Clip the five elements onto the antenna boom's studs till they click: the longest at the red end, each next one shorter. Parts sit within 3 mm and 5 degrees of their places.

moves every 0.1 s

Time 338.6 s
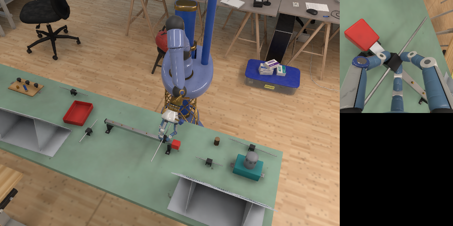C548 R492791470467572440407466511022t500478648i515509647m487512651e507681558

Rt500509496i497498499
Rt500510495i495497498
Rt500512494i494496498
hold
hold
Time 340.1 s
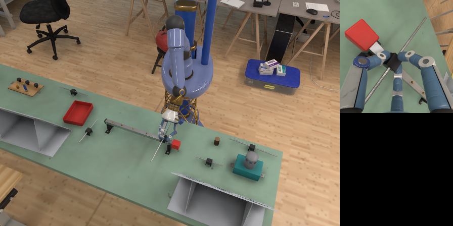C548 R492790470467572439406466511019t500477649i512502645m486512651e507680558

R501492499t500505495i498506501
R501496500t500508492i501513503
Rt500511492i502515503
Rt500515491i503512503
Rt500517493i503502501
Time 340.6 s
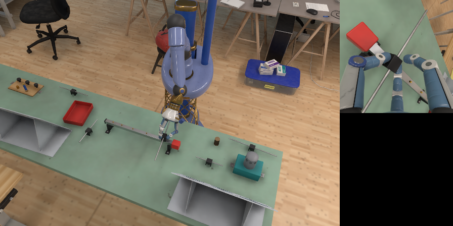C548 R492789470467572440407466510025t500481644i514519649m486513651e508679559

hold
hold
R499499500
hold
hold
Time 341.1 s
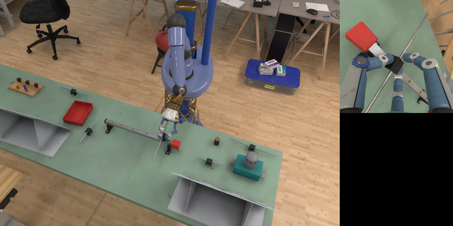C548 R492789470467573440407466510023t500486642i515515648m483516652e508679559

hold
R501497499501501501500
R502493498502502503500
R503492498503503505500
R502493498504504506500
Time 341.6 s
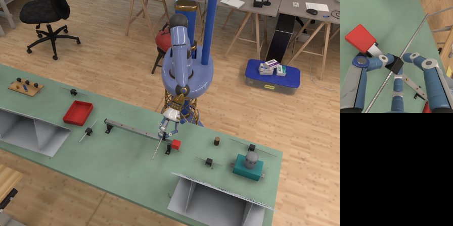C548 R492786469461572443409460512023t500486642i515515648m483516652e511679559

R502494498505505506500
R502495499505505506500
R502496500503503505500
R501497499502502503500
hold
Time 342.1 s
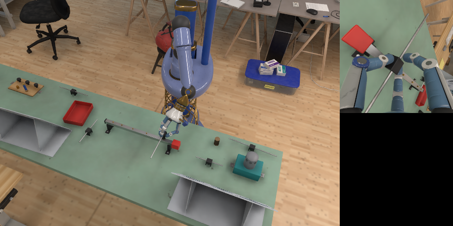C548 R493784468452572451413452515023t500486642i515515648m483516652e514680557

R501500500501501501500
hold
R500500500
R499501500
R500506500500500502500
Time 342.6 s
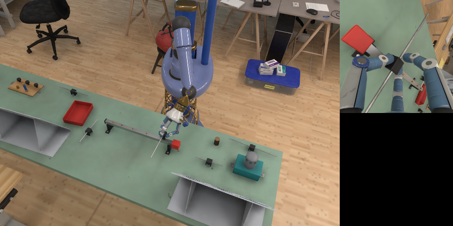C548 R493784468450572451414451515023t500486642i515515648m483516652e514680556

R501511500501499505500
R500514500
R500515500
R500513500
R500510500
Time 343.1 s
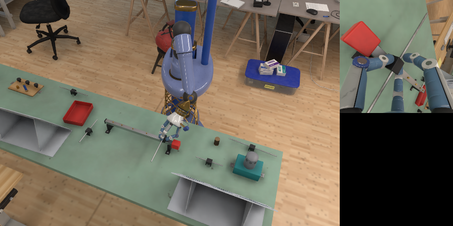C548 R493792468448570452416447514023t500487642i515515648m483516652e515684551

hold
hold
R500501500
hold
Rt500490501i511500498m493504500
Rt500483501m490502499
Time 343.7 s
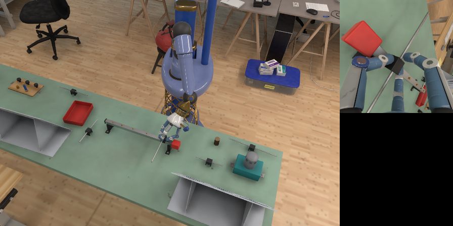C548 R493792468448570451416447514028t500484642i519515648m483518652e515685551

Rt500484500i512501499m489501499
Rt500482501i508502500m490502499
Rt500478502m498501500
R502502500500500500500t500475504m502501501
Rt500475506m505500501
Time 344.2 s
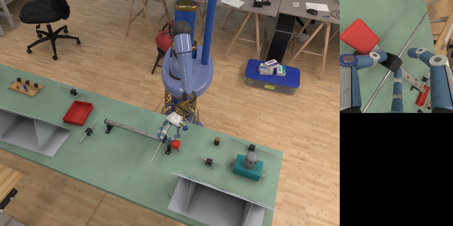C548 R492791469448570451416448515047t500471640i529516647m475520651e515684551

R503504499t500481507m504499500
Rt500485508m502499500
hold
Rt500484506
hold
hold
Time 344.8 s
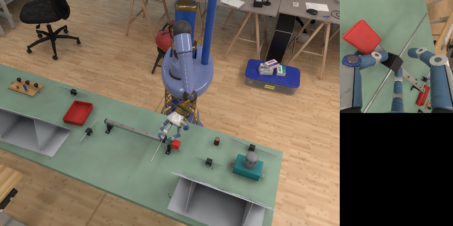C548 R493791469448570451416448514044t500474643i529516647m477519652e515684552

R499505499499499499500
R498504500497499497500
R498502501495498495500
R498501502494497493500
R498501503494498493500t500485504
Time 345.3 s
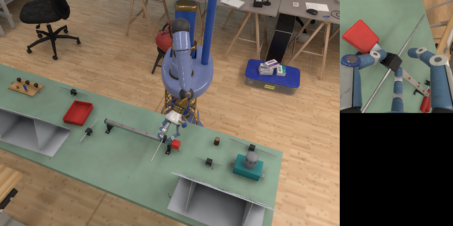C548 R493790469455570444412456515047t500468645i529516647m477519652e513682555

R498501504495498494500t500487504
R499501504497498496500t500488504
R500501503498498497500t500489504
Rt500489503
R501502501500499499500t500488503
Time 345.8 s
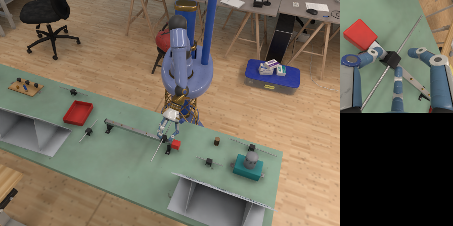C548 R492790471462569438408464516052t500462649i529516647m477519652e510680558

Rt500487502
Rt500487502
Rt500493500m502493497
Rt500511498m514486495
Rt500526496m514487496
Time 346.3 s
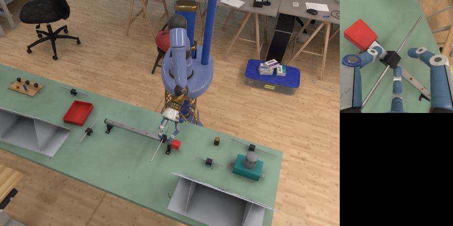C548 R492790471463569438408465515048t500461649i529516647m480513650e510680558

Rt500525496m513491497
Rm512490496
Rt500511496m512486494
Rt500514495
Rt500517494m511485494
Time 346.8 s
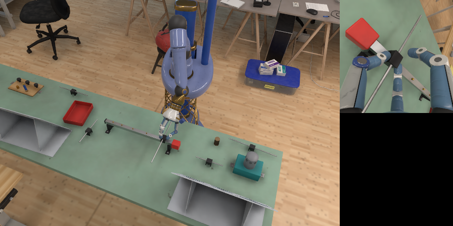C548 R492790471463570439408464515032t500479648i529516647m487512650e510680558

hold
hold
Rt500514494m513483492
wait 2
Ri491495502
hold
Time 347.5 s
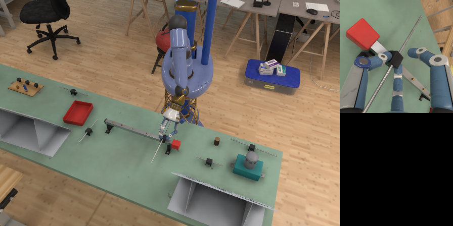C548 R493790471463570439408464515031t500481648i529516648m486513651e510680558

Ri491495502
Ri489494500
Ri488493498
Ri487493497
hold
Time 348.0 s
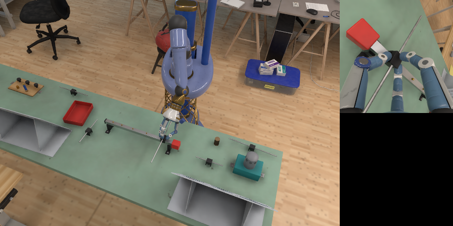C548 R493790471463570439408464515019t500481648i512507648m486513651e510680558

hold
Ri495497498
Ri492496497
Ri489494496
Ri486493494
R499502499i484492492
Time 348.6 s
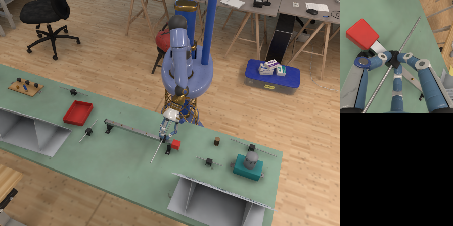C548 R493790471463569438408464515017t500480648i509505648m485512651e510680558

R499507501i483491490
R500513503
R501518504i497499497
R501521504i493497495
R500521503i489495493
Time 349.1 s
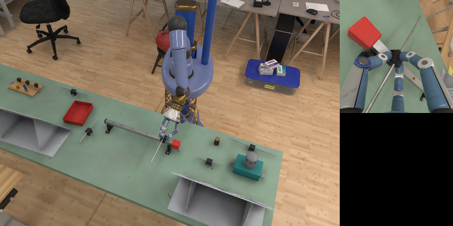C548 R493792472462567436408463516020t500482648i515508649m490515650e509681556

R498516501i481491490
R497507498i481490491
R496498496
R496491496
R497487496
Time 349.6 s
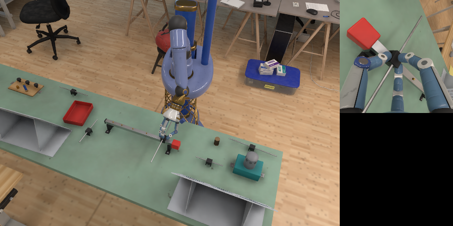C548 R493790471463569438408464515016t500480648i508505646m486512651e510680558

R498489498i492497496m515485491
Ri494497496m520487490
Rm522488489
Rm523488489
Rt500511496m517490492
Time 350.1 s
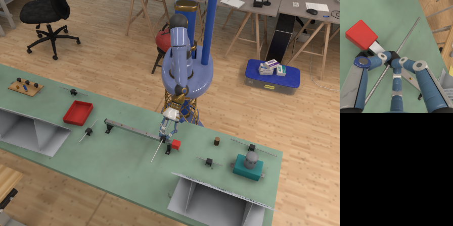C548 R492789471463570439408464515013t500480648i497500639m485512652e511679559

R499495499t500504499i501500501m504496498
Rt500499500i502501501m497499500
R500496500i503502501m497500500
R500498500t500499499i503502501m497500500
R500498500t500498500i503502501m497501500
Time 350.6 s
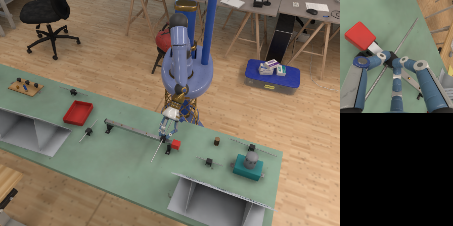C548 R492787471463570439408464515014t500478649i499501640m482512652e511678560

R501496500t500495499i509505502m495502498
R505488501t500492498i517509504m492503496
R511481500500499500500t500489498i522512505m491504496
R522482501500495500500t500487499i523512505m489505497
R531486501500490500500t500492500i517509503m493503499
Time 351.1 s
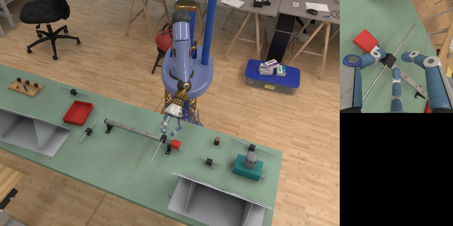C548 R497780471465570437407464512043t500466647i520512645m473516648e514675565

R534491501501486501500t500498500m496502499
R535495501501483501500t500502500
R536498500501481500500m500500499
R536499500500481500500
R535500501500482500500
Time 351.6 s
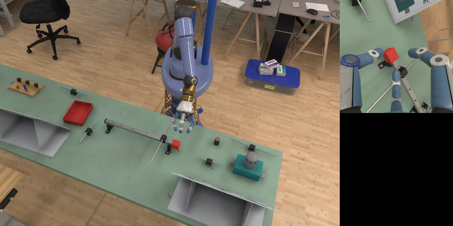C548 R517778471485570430409463483054t500464647i529517647m469518646e516673569

R535501501501482500500i501500500
R535501500501481500500
R535502500501481500500
R536502500501481499500
R536503500500481499500
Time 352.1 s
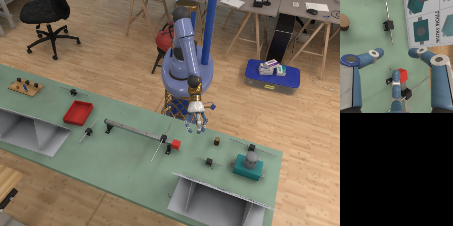C548 R538779471509571431420464452054t500465647i530517647m469518646e514674568

R535503499500481500500
R535503499500481500500
R536503499500481500500
R535504499501481499500
R535505499501481499500
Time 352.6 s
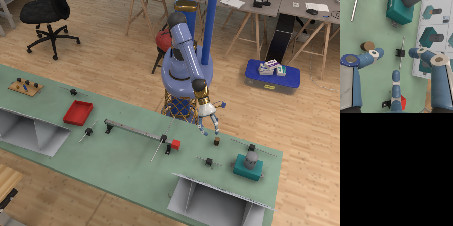C548 R558781471532572439441464427054t500465647i530517647m469518646e508678561

R535505498500481500500
R535505498500482500500
R536505499501482499500
R535506499501481499500
R535506498500481499500
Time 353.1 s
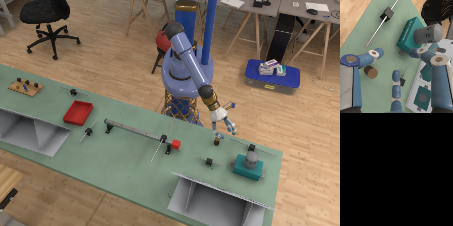C548 R578785471551573454470465411054t500465647i530517647m469518646e506687549

R533507497500482499500
R532508497501484500500
R530510497501488500500
R528511498500492499500
R522513497
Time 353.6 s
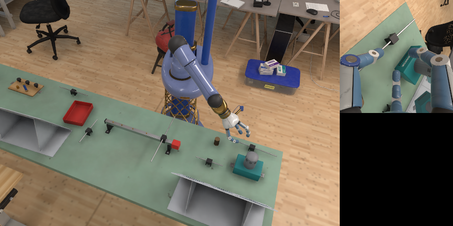C548 R595790470561573470494466406054t500465647i530517647m469518646e511697538

R517513497
R510508498
R503503500
hold
hold
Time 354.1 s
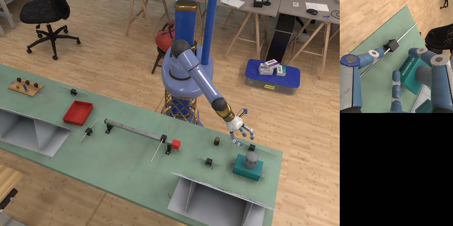C548 R600794469561573470494466406054t500465647i530517647m469518646e514700536

R506505498500499500500
R512510495
R517514494500499500500
R519516494
R516517495
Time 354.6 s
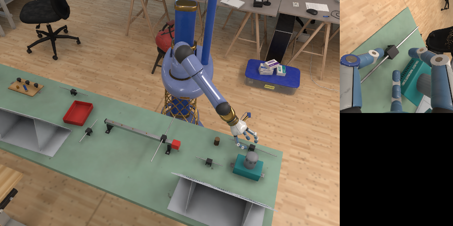C548 R606800466562573471496466406054t500465647i530517647m469518646e520706531

R512516496
R509513496
R506510497
R503506499
hold
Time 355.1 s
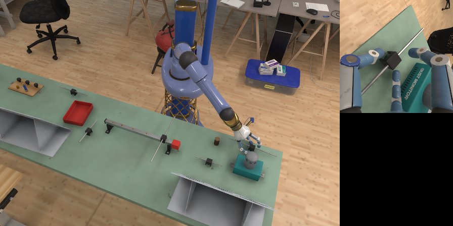C548 R611807465562573471496466406054t500465647i530517647m469518646e524712528

R500499500
hold
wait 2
Rt500516500i499500500m509495503
hold
hold
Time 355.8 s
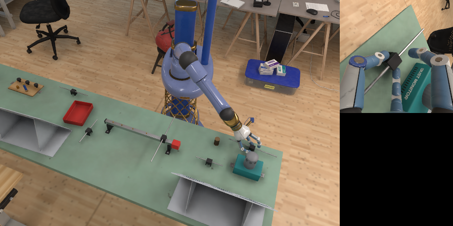C548 R611807465562573471496466406040t500478647i530517647m476514649e524712528

Rt500506499m511494500
Rm512493499
Rm512493499
Rt500502499m512491497
Rt500504499m513489495
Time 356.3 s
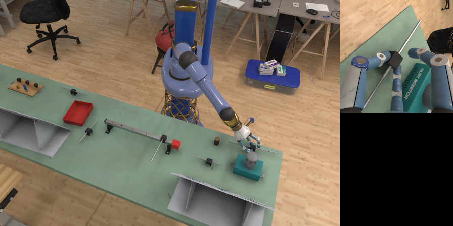C548 R611807465562573471496466406034t500478647i529517647m485511651e524712528

Rt500507498
Rt500510497
Rt500514496m509490496
hold
R500498500
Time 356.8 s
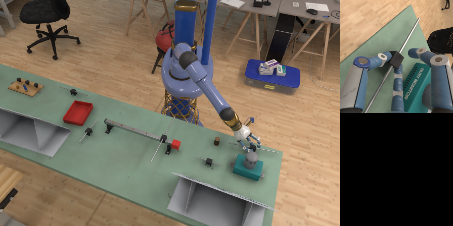C548 R611807465562573471496466406033t500481648i529517647m486514651e524712528

R499488501500499500500
R497476501500500500500
R491465503500502500500
R486458505501505500500
R479457507501511499500
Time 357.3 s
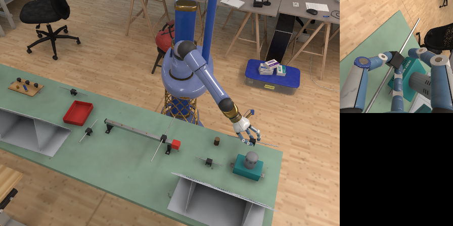C548 R606790466560573467490466406033t500482648i529517647m486514652e522701535

R473459508501516499500
R467464511501518499500
R462470513501519499500
R458478516501519499500
R455485518501519499500
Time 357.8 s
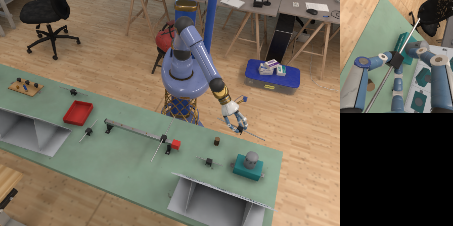C548 R586773472548572449458468415032t500482648i529517647m486514652e518680556

R453491519502519499500
R453495520502519499500
R453498521501519500500
R453500521501519500500
R451501520501520499500
